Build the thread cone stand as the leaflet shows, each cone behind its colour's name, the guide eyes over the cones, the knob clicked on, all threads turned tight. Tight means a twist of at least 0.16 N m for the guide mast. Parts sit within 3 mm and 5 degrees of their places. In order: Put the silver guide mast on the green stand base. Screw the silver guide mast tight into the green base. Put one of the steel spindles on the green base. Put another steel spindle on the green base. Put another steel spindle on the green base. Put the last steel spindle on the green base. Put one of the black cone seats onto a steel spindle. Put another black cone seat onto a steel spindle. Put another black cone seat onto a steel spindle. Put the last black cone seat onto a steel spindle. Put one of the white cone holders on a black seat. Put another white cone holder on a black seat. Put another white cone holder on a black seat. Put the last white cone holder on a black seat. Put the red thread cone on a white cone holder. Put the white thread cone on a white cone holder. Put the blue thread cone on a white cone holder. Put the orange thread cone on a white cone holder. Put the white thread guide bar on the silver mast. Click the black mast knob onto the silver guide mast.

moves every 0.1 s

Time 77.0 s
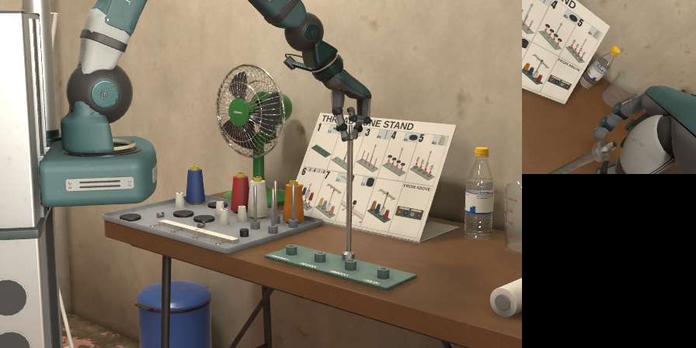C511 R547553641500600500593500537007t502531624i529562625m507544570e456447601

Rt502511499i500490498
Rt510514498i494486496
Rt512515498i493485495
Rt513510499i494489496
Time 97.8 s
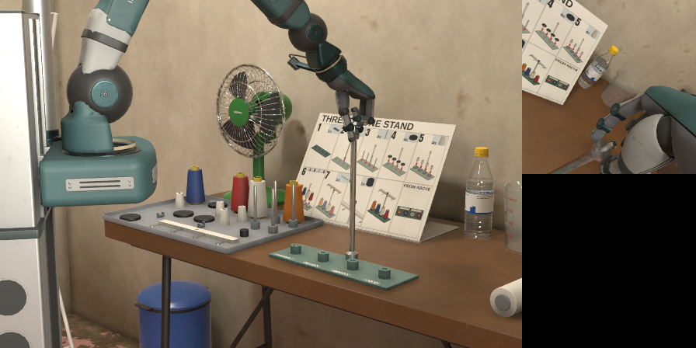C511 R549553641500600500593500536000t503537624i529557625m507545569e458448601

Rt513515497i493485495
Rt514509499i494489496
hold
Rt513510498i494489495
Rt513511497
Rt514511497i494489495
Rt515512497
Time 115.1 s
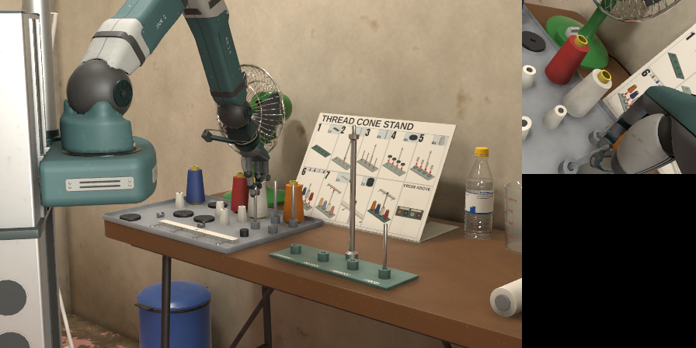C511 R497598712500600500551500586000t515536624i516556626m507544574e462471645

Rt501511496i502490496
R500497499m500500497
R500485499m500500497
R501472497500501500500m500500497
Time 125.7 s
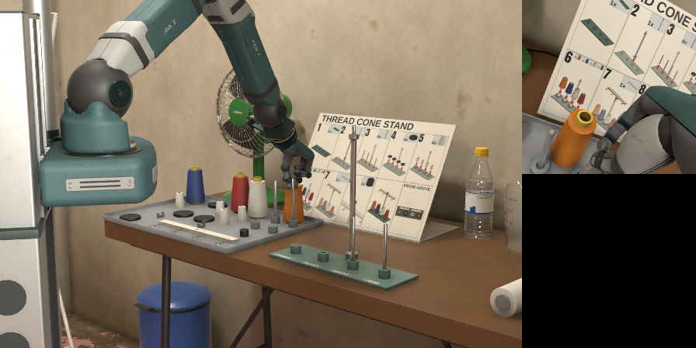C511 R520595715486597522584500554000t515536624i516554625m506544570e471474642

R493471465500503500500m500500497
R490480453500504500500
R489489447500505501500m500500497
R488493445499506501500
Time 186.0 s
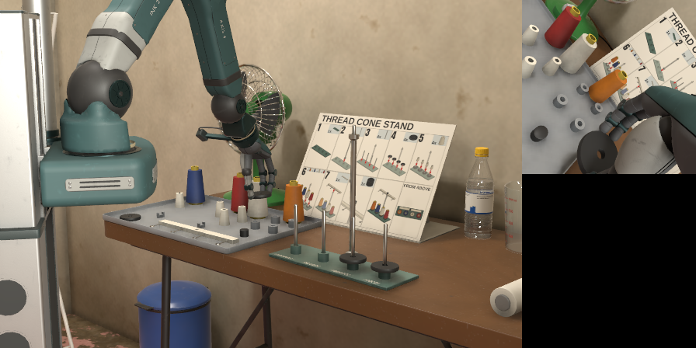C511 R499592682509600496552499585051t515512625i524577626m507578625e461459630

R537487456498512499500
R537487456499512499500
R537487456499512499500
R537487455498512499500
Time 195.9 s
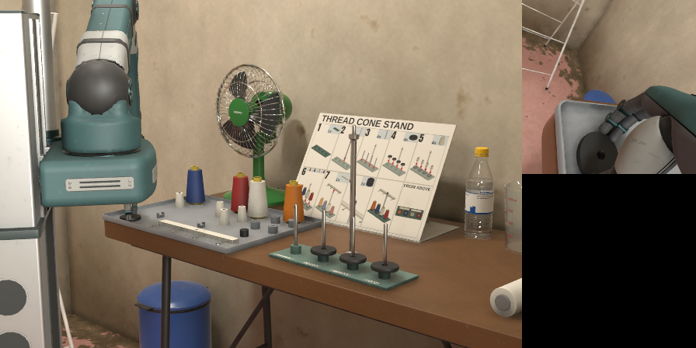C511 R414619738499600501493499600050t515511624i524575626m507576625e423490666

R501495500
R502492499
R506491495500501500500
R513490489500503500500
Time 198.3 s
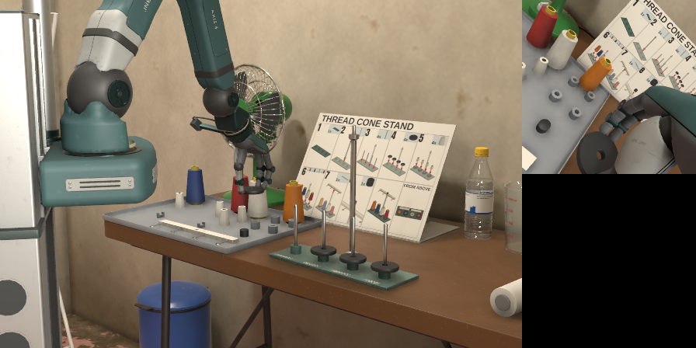C511 R498586671500600502569499573050t515511624i524575625m507576625e457454622

R545485465499514500500
R545486466500514500500
R543492467500513499500
R539500469499511499500
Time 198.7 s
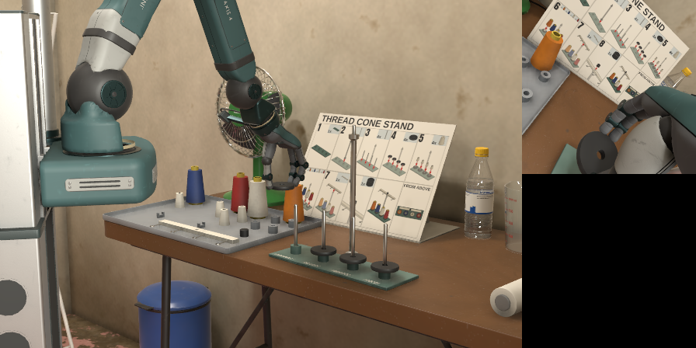C511 R512582660500600502580499560050t515511624i523575625m507576625e460451614

R526512479499507500500
R513521489500504500500
R505517496
hold
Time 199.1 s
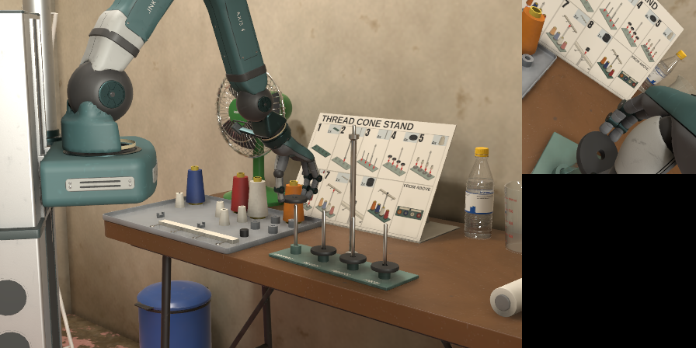C511 R519588655500600501584500554050t515511624i523575625m507576625e467455615

hold
hold
hold
R501503501
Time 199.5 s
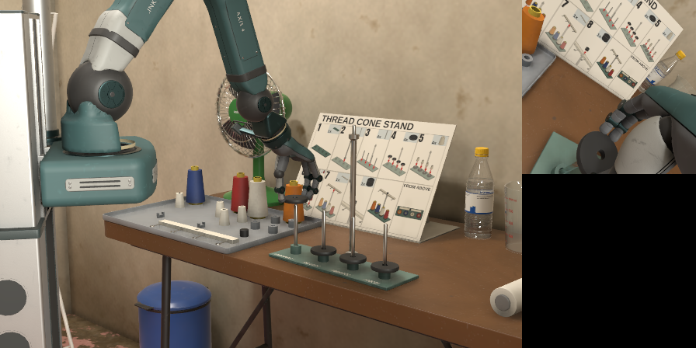C511 R519588654500600501584499554050t515511624i523575625m507576625e467455615

R502505502500499500500
R502508502
R501509500
R500513499500500500500
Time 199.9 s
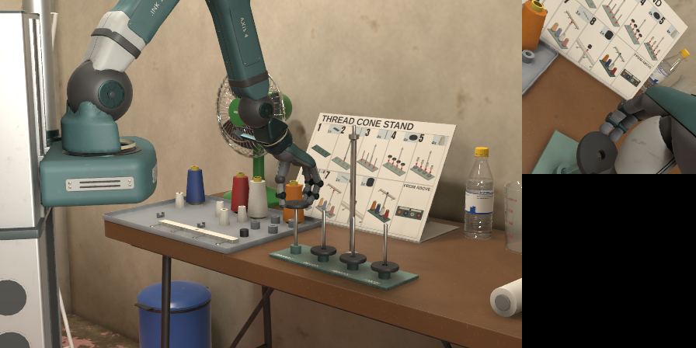C511 R520592655500600501584499554050t515511624i523575625m507576625e470457617

R500517500
R500524500
R500530501
R500534500
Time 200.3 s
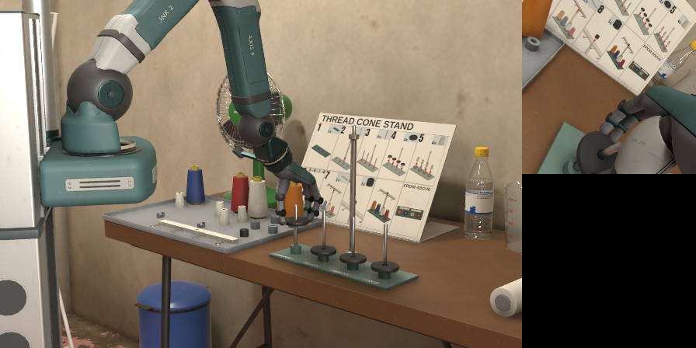C511 R520603655500600501584500554050t515511624i523575625m507576625e477464622

R500533500
R500526500
R500519499t499506500i500497500
R500510499
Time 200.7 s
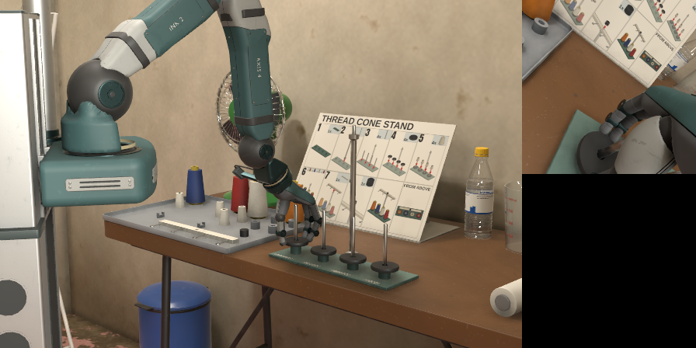C511 R520613655500600501584500554050t515511624i524575625m507576625e484473626

hold
hold
hold
R500500500t500503500i500499500m500499500
Rt501500500i500499500m500499500
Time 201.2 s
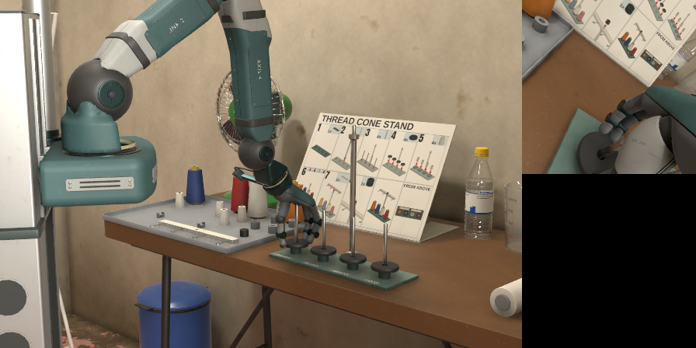C511 R520613655500600501584499554050t514511624i524575625m507576625e485474627

Rt500498500i500502500m500502500
Rt500496500i500504500m500504500
hold
Rt500499500i500506500m500504500
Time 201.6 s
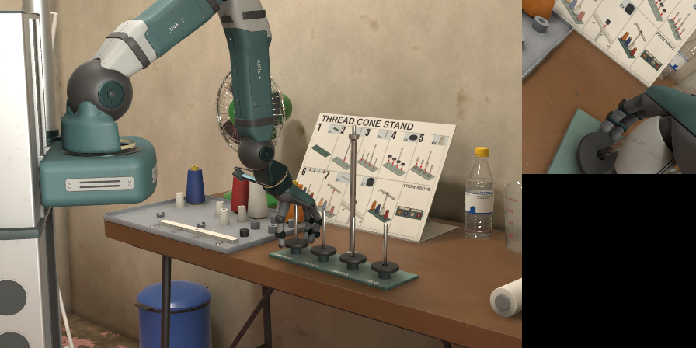C511 R520613655500600501584499554058t514507624i524579625m507580625e485474627

Rt500503500i500504500m500503500
hold
R499493502500499500500
R497481504500498500500
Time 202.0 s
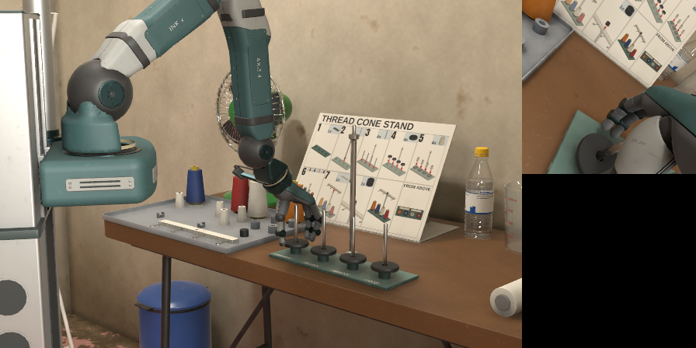C511 R520612655500600501584499555058t515510624i524582625m507582625e484473627

R491476513499494499500
R481481528499489499500
R474490539498485499500
R472494544498483498500
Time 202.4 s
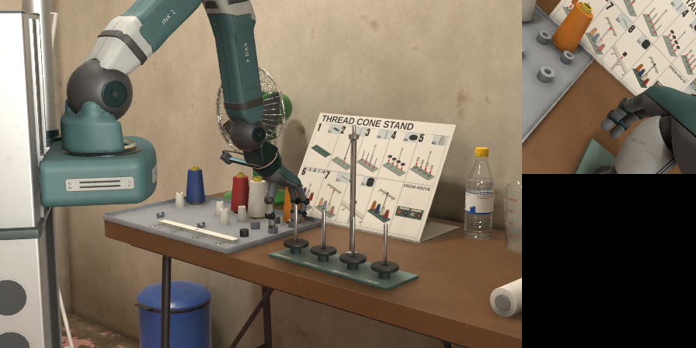C511 R512604667502600499573499568058t515510624i524582625m507582625e476467629

R471496545498483498500
R469496545498483498500
R469496546498483498500
R468496546499484498500
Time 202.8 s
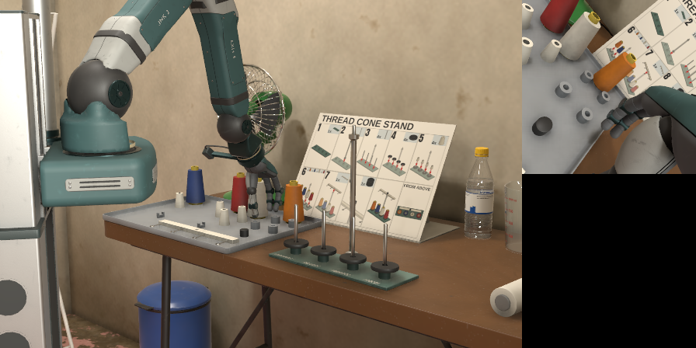C511 R501603685506600496554500584058t515510624i524582625m507582625e467467636

R468497545499484498500
R468497545499484498500
R469496546499485498500
R469496545500486497500
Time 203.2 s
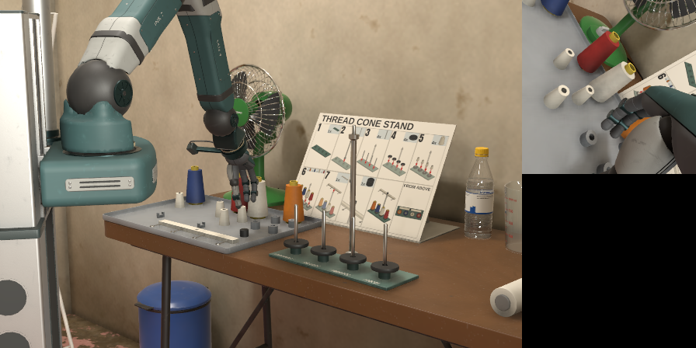C511 R489601704511599496534500594058t515510625i524582625m507582625e460469644

R469496544500486497500
R468496544499486497500
R473501538499489498500
R482510525500493499500
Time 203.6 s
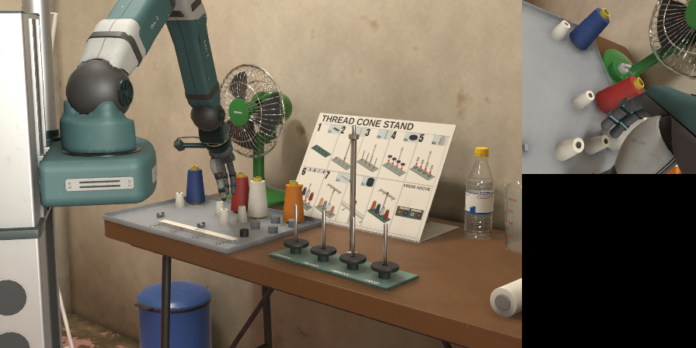C511 R478601720515599497517501599058t515510625i524582625m507582625e453472650

R491512512
R495507504
hold
hold
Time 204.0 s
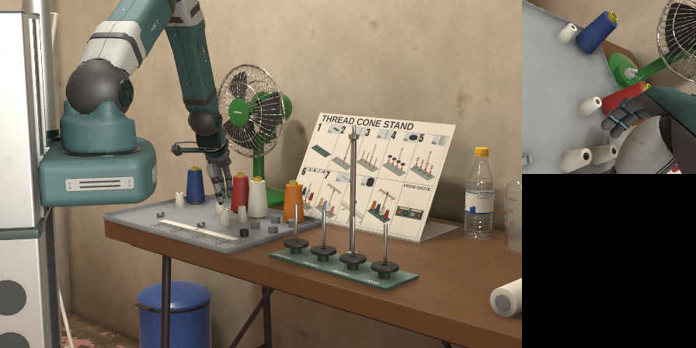C511 R476604722515599498516500599058t515510625i524582625m507582625e452475653

R500500500500499500500
hold
R500500500500500500500
Rt500512500i500488500m500488500
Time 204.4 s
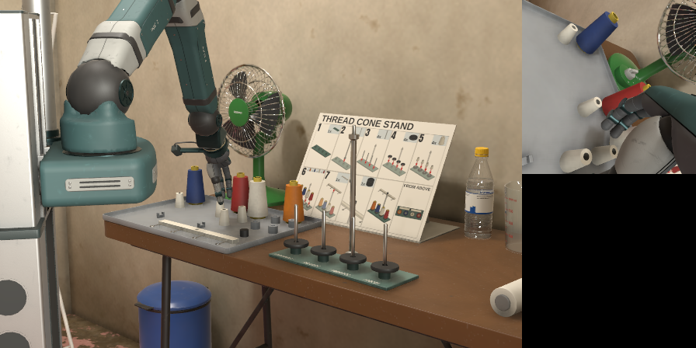C511 R476604722515599498515500599058t515510625i524582625m507582625e452475653

hold
Rt501501500i500499500m499499500
Rt501505499i500498499m499498499
Rt500504500i500498500m500498500
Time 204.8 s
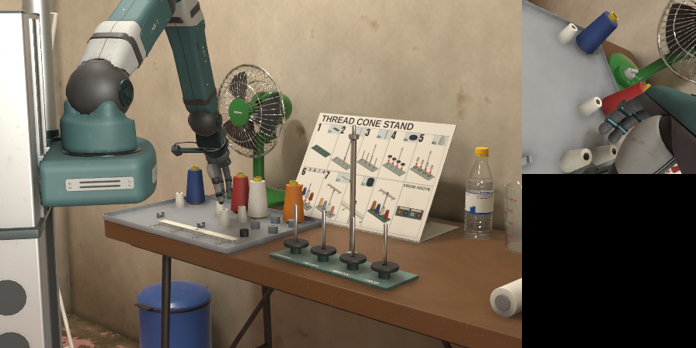C511 R476604722515599498515500599039t515520624i524574625m506574625e452475653

Rt500503500m500497500
Rt500503500i500497500m500497500
Ri500499500m500499500
R500506499t500501500
R501518499
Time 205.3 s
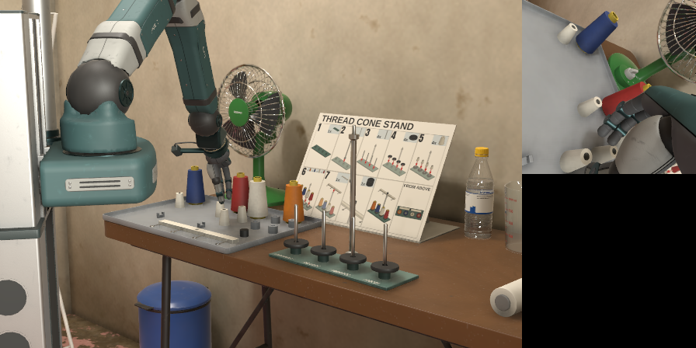C511 R476605722515599498515500599033t515523624i524571625m506571625e452475653

R501526499
R500526499
R500518500
R500509500
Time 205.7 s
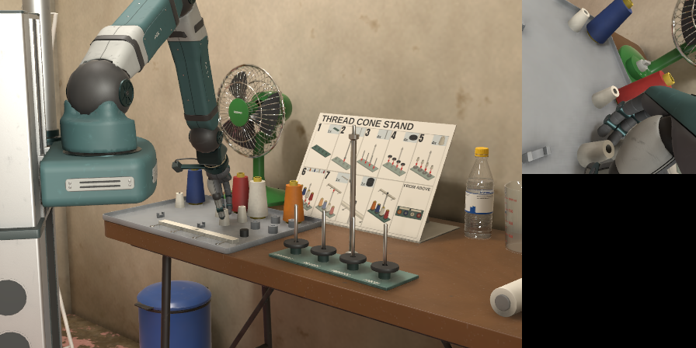C511 R476614722515599497516500599033t515523624i524571626m506571625e454483658

hold
hold
hold
Rt500505500i500494500m500495500
hold
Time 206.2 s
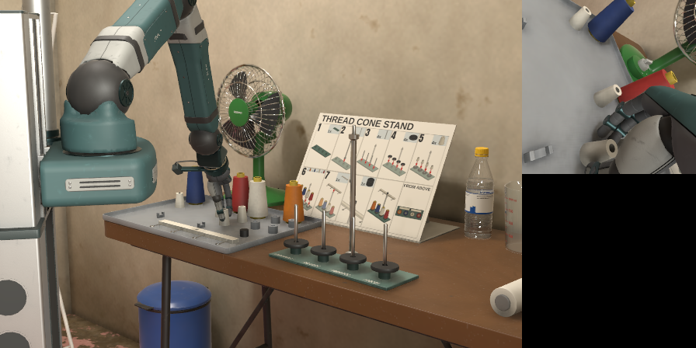C511 R476615722515599498516500599028t515526624i524568626m506568625e454483658

Rt500505500i500494500m500495500
Rt500504500i500494500m500495500
Rt500504500i500494500m500495500
Rt500504500i500494500m500495500
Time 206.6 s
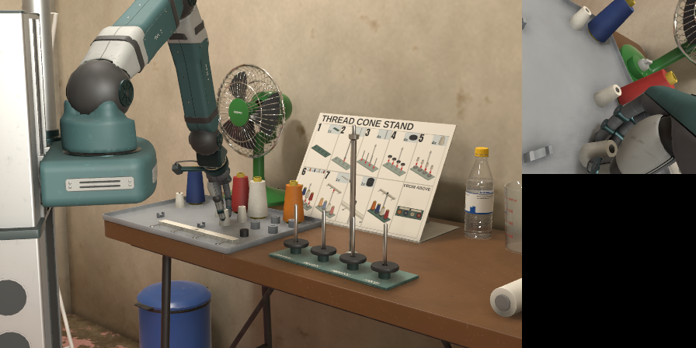C511 R476615722515599498516500599018t515530625i524562626m506563625e454483658

Rt500499500i500499500m500495500
Rt500504499i499497499m500499499
Rt501509497i499496498m500499498
hold
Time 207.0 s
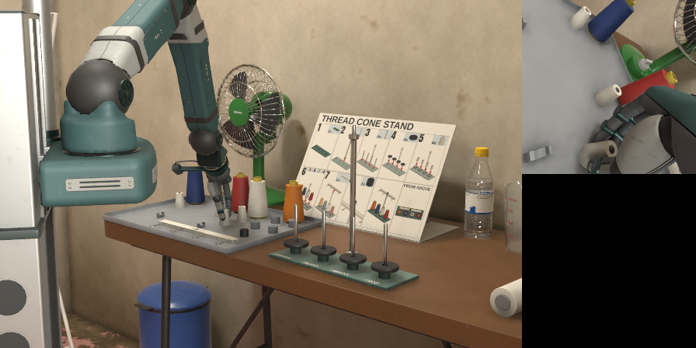C511 R476615722515599498516500599016t515530624i524560626m506562625e454483658

R500492499m500498499
R501479498m500497499
R505467490500502500500i499495499
R510462479500504500500m500496499
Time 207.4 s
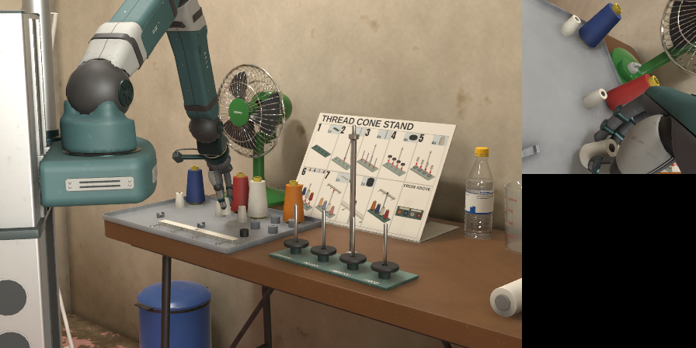C511 R478606719515599497517500598016t515531624i524561626m507562625e454477654

R515467467500506500500
R519477459500507500500t501509498i499494498
R522485453500509500500t501510498
R523488451499510500500m499496498
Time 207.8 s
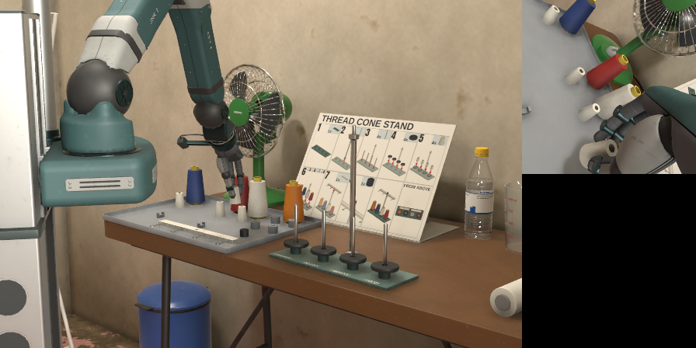C511 R485596702515599497528499596015t515531624i525560626m507561625e455465642

R524488451499510500500
R524489451499511500500
R524489451500512500500
R524489450500512500500
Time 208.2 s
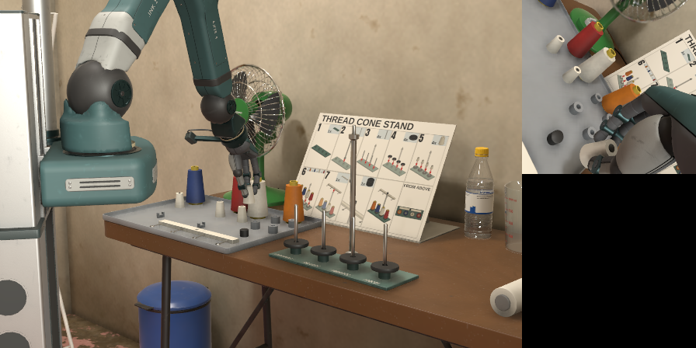C511 R494591682513599495543499590015t515531624i525560626m506561625e458458631

R525488450499513500500
R525489450499513500500
R525489450499514500500
R525489450499514500500
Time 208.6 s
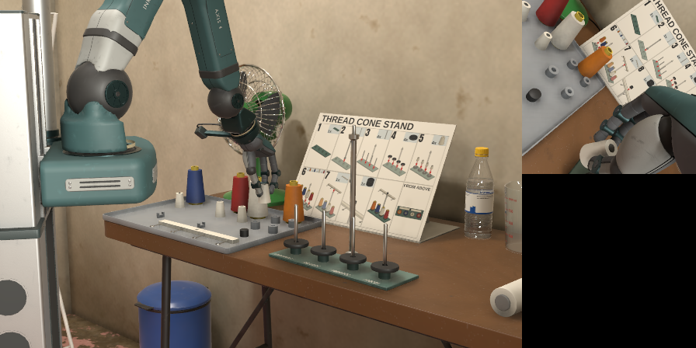C511 R502587664512599492557500582015t515531624i525560626m506561625e459453619

R525489449499515500500
R526489449500515500500
R528488450500516500500
R530488452499516500500
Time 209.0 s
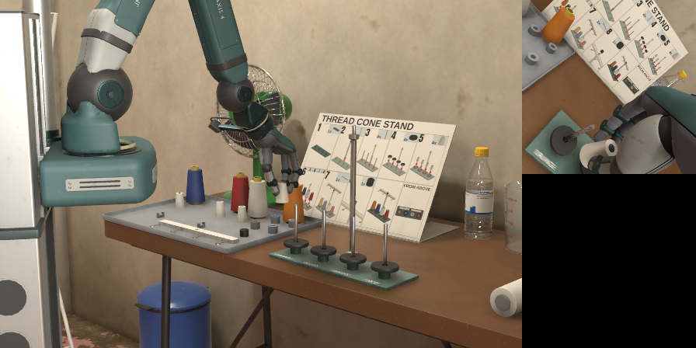C511 R513582642509599490575500566015t515531624i525560626m506561625e458449608

R535488454499515500500
R539488458499514500500
R543488462499513500500
R546488466500512499500
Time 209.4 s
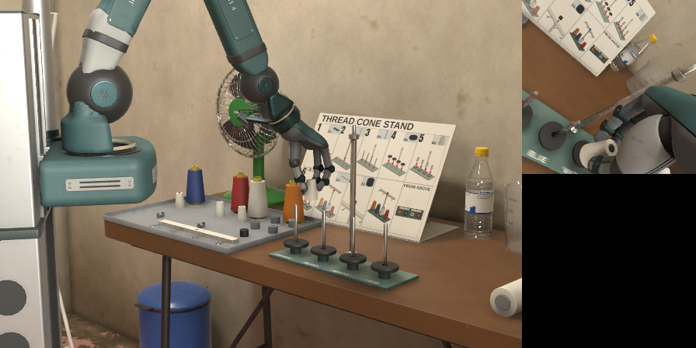C511 R528577627506599488587500550015t515531624i525560626m506561625e459448601

R549488470500511499500
R551488474500509500500
R551490476499508500500
R551492478499507499500
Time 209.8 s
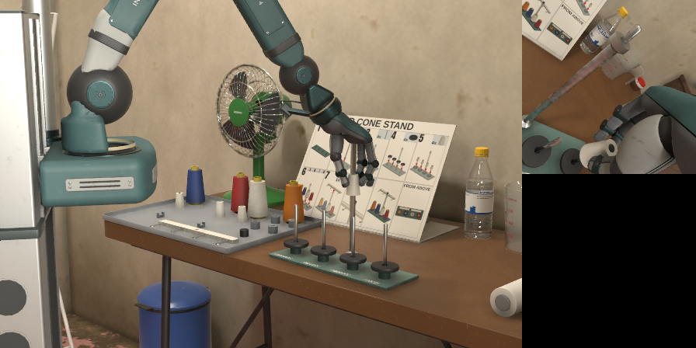C511 R548573617505599487593501538015t515531624i525560626m506561625e465451598

R545502481500506499500
R535518485500504499500i498493498m501497499
R522529490500502499500
R511531495500501499500
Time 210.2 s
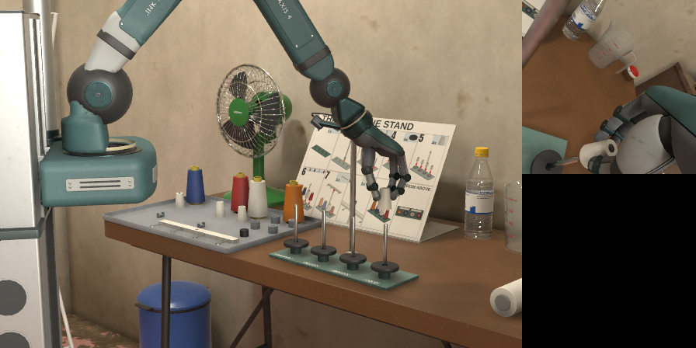C511 R561580612504599487594500533015t515531624i524560626m507561625e477457597

R503523498
R500511499
R499503499500500500500
hold
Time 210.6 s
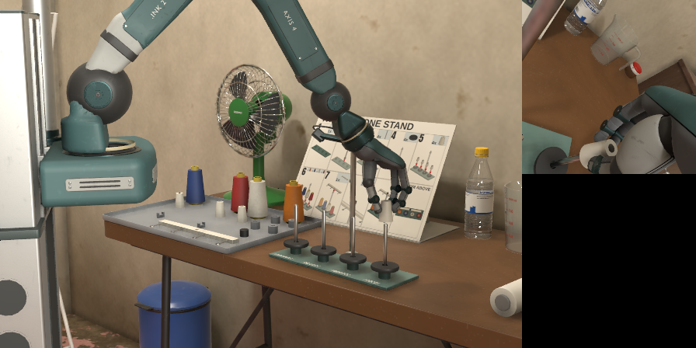C511 R561585612504599487595500533015t515531624i524560626m507561625e482461598

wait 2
R501500501
R501502502
R500504502
R500505501
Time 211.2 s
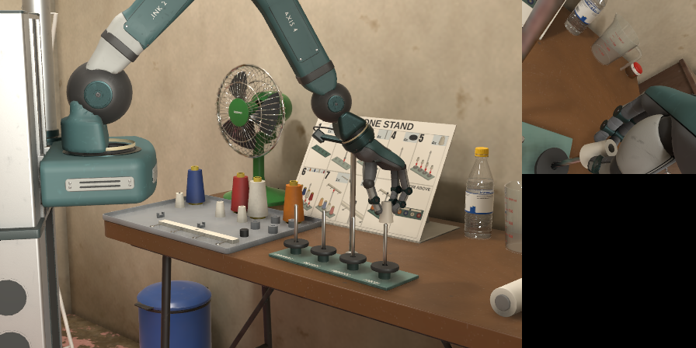C511 R561586612505599487594500533015t515531624i524560626m507561625e482461598

R500505500
R500505500
R499505500
R499504500
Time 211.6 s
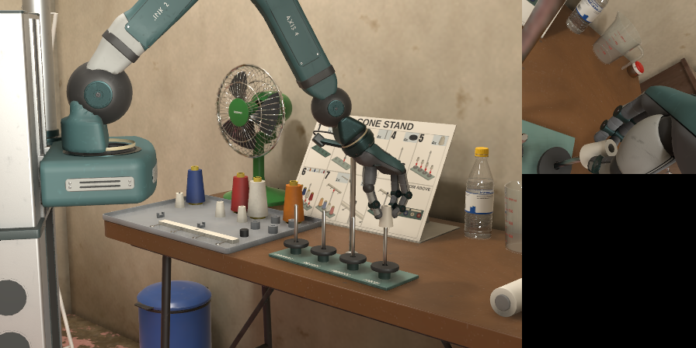C511 R561588612505599487594500533015t515531624i524560626m507561625e484462598

R500503500
hold
hold
hold
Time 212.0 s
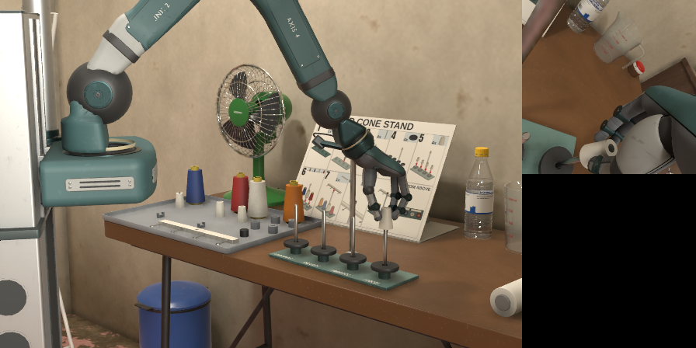C511 R561589612505599487594500533015t515531624i524560626m507561625e484463598

R500513499
R500526499
R500535500
R500535500
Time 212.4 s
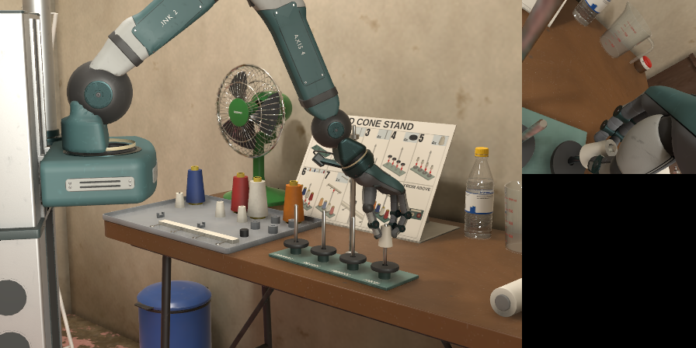C511 R561599612504599487595500533015t515531624i524560626m507561625e490468599

R500530500
R500522500
R500512500
hold
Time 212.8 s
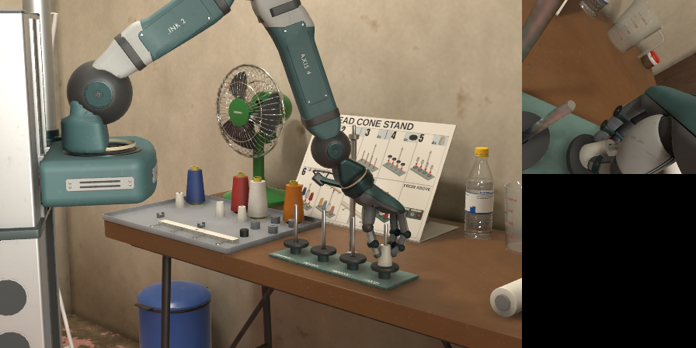C511 R561607612504599487595500533015t515531624i524560626m507561625e496475600

hold
hold
hold
Rt501505499i499497499m500499500
Rt501500500i500499500m500499500
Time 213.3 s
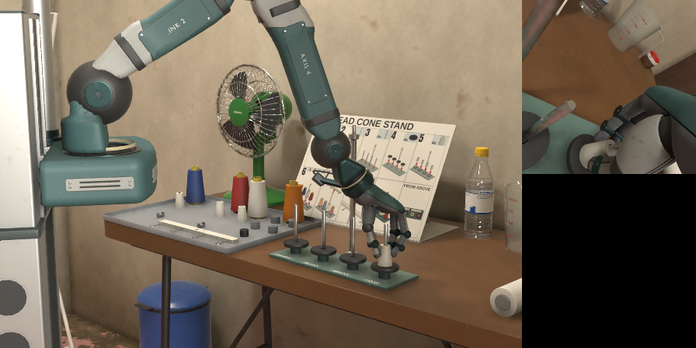C511 R561607612505599487595500533016t515530625i524560626m507561625e496475600

Rt500498500i500502500m500502500
Rt500496500i500504500m500504500
Rt500493500i500510500m500508500
Rt500495500i500508500
